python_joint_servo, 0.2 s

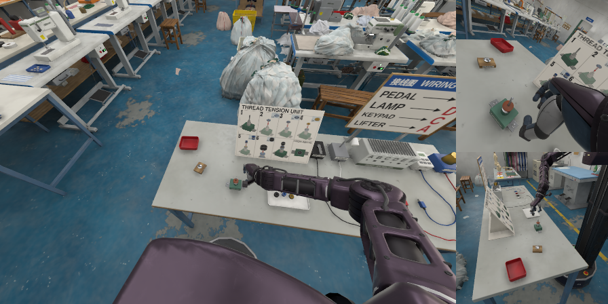R joints 63 19 -114 88 18 -34 89, 439 69 117, -11 19 -98, 86 50 0, 19, tips 14 17 90, 14 61 92, 5 37 62, -8 34 55, -18 33 50. Torso joints 872. Base. Camera 118 25 782, 52 21 -82, 37 -93 0
arm.servo_j([1.092, 0.327, -1.997, 1.544, 0.309, -0.595, 1.549])
arm.gripper.move(0.019)
arm.move_thumb(0.014, 0.017, 0.090)
arm.move_index(0.014, 0.061, 0.092)
arm.move_middle(0.005, 0.037, 0.062)
arm.move_ring(-0.008, 0.034, 0.055)
arm.move_little(-0.018, 0.033, 0.050)
torso.move(0.872)
base.move(0.000, 0.000, 0.000)

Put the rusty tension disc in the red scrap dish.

arm.servo_j([1.106, 0.210, -2.044, 1.437, 0.377, -0.509, 1.477])
arm.move_middle(0.005, 0.036, 0.062)
arm.move_ring(-0.009, 0.034, 0.055)
